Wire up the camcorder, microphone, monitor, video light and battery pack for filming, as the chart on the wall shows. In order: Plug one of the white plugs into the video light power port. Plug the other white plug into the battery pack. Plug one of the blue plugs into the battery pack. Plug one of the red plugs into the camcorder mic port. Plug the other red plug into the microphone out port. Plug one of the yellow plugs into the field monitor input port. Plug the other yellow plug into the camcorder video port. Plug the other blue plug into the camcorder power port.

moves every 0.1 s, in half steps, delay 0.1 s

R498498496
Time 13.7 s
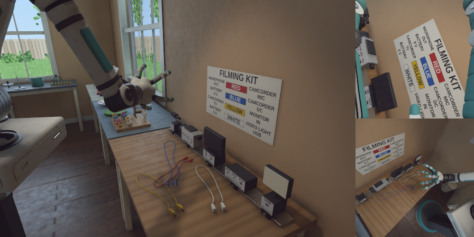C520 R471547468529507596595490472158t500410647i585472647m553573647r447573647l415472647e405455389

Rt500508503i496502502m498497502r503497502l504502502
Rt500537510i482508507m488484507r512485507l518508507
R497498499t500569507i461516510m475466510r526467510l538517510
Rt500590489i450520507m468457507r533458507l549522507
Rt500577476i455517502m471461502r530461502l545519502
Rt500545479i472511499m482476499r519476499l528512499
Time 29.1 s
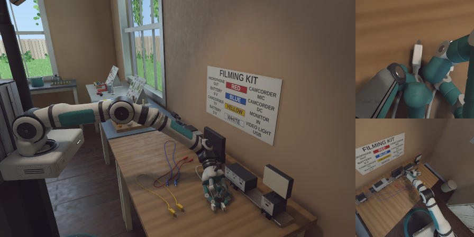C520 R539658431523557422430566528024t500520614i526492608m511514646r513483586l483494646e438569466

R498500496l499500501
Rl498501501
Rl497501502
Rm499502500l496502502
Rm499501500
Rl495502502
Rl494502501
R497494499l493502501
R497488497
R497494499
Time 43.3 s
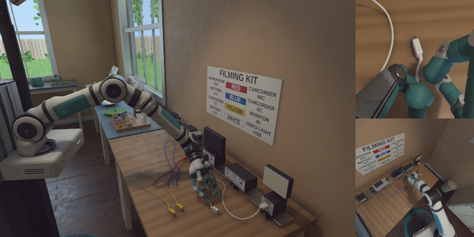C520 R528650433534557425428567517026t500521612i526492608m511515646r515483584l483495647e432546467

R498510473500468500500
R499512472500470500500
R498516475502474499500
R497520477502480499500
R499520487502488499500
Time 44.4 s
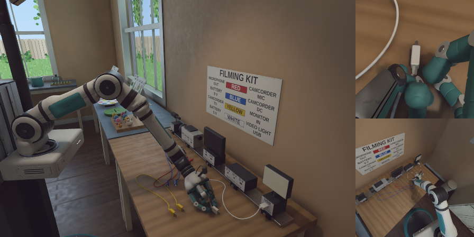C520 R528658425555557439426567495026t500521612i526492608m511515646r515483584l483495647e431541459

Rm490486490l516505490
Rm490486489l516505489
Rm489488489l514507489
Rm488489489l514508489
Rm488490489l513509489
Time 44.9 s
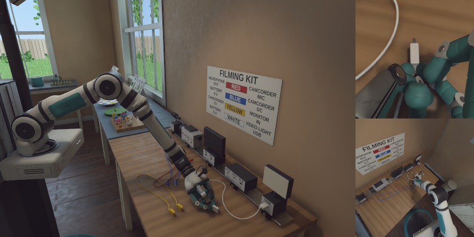C520 R529658425555557439426567495020t500521612i526492608m507506643r515483584l493495642e431541459

hold
hold
R497486499
R497470499
R499448498
R500430500496498502500
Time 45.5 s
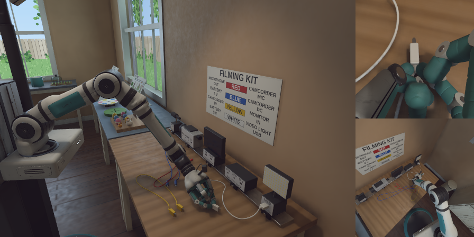C520 R528655425555557439426567495020t500521613i526492608m507506643r515483584l493495642e430539458

R502428504483486507500
R506438509469474513500
R509462511457466517500
R512482513449462518500
R512496513447460519500
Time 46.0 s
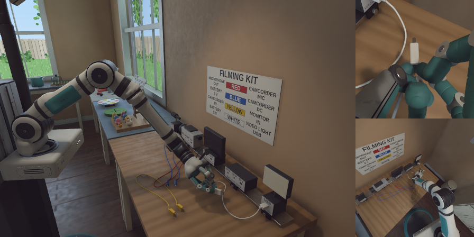C520 R530639427561549438423556469019t500521612i526492608m507506643r515483584l493495642e425531460

R512498513448460517500
R512498513448462515500
R512500513448462515500
R512504514447462513500
R512502514446460511500
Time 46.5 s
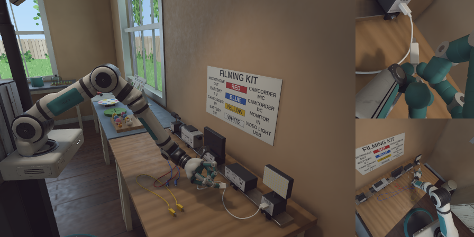C520 R534638431577531444438515423020t500522613i526492608m507506643r515483584l493495642e428535460

R514504514445460509500
R514506514444462506500
R518510517445462503500
R523514519449462501500
R531524522459470499500
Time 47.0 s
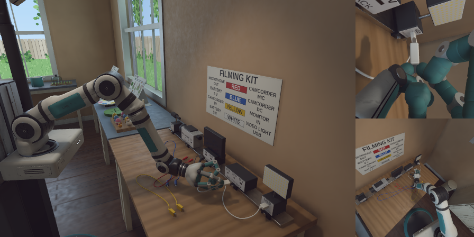C520 R540639437592512464470465411020t500521612i526492608m507505643r515483584l493495642e432542457

R537532526471480499500
R531528522486490497500
R519518516
R507508508
hold
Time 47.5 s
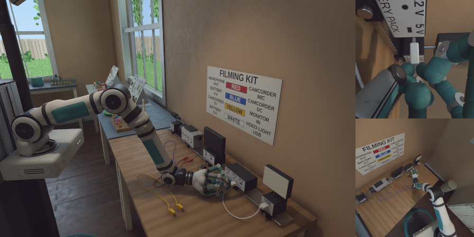C520 R548646443597505477483445418020t500522613i526492608m507506643r515483584l493495642e436555456

hold
R507498495499500503500
R513500495495500504500
R514500497495502504500
R513500499
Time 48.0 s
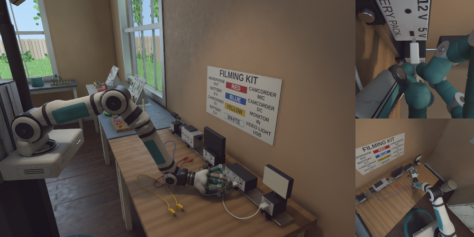C520 R550647443597506477484444419020t500521612i526492608m507506643r515483584l493495642e437556456

R507498501
hold
hold
hold
R500498500
R502498499
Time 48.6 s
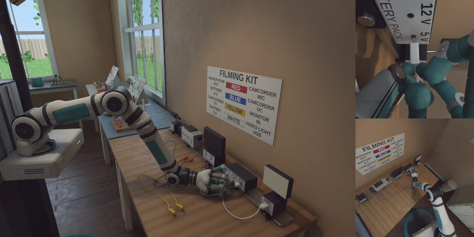C520 R552647443597507476484443420020t500522613i526492608m507505643r515482584l493495642e437556456

R505498502
R506498504
R507498506
R507496508
R508496510
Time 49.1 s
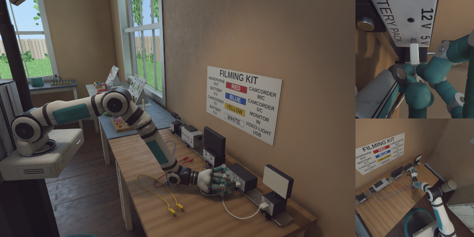C520 R553647444597507476484443420020t500522612i526492608m507506643r515483584l492496642e437557456

R510496509
R513498510
R513498512
R513496512l516504489
R513494512m492484488
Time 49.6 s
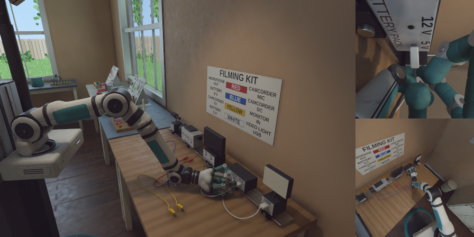C520 R554648445597507475483443420021t500522613i526492608m504510643r515482583l490500642e437558457

R513494512m491485489l516504489
hold
hold
hold
Rm505506500l492497500
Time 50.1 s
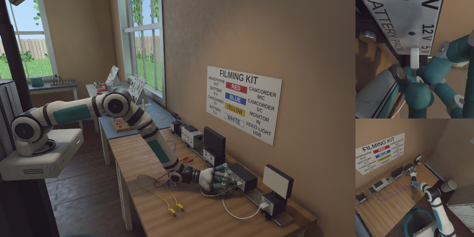C520 R555648446597507475483443420021t500522612i526492608m504511643r515483584l489500643e437559458

hold
Rm506506500
Rm506506499l493494499
R499498498m504505499l494493499
Rm501503500l494492499
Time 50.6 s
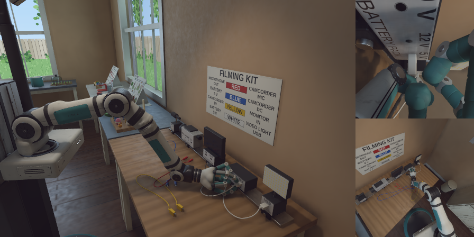C520 R556647447597507476484442420027t500522613i526492608m509518642r515482583l481498641e437559458

R497502499500500500500m500501500l493493500
Rl496497501
Rm499499500l499501502
Rm500497502l504502502
Rm499494502l506501501
